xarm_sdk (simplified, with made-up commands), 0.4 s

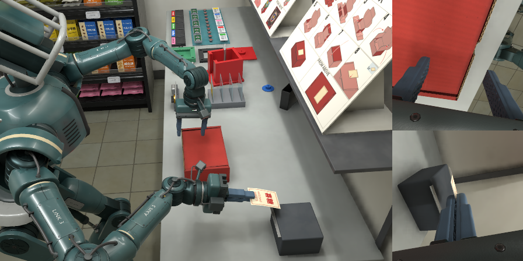R 597 -290 134, 98 -9 -20, 19 -3 98, 0. L 483 29 125, -12 1 -99, -99 2 12, 70. Base. Camera 381 -921 889, 10 78 -62, 99 -15 -4
right.set_servo_cartesian([597.1, -290.5, 134.0, 101.3, -0.7, 84.3])
right.set_gripper_position(4)
left.set_servo_cartesian([482.8, 28.6, 124.6, 173.1, 0.7, -91.1])
left.set_gripper_position(539)
base.move(0.0, 0.0, 0.0)

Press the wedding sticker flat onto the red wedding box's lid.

right.set_servo_cartesian([551.4, -177.7, 149.0, 105.1, -0.7, 85.3])
right.set_gripper_position(39)
left.set_servo_cartesian([516.5, 24.7, 129.9, 177.0, 2.7, -54.1])
left.set_gripper_position(230)
base.move(0.1, 0.2, 0.0)
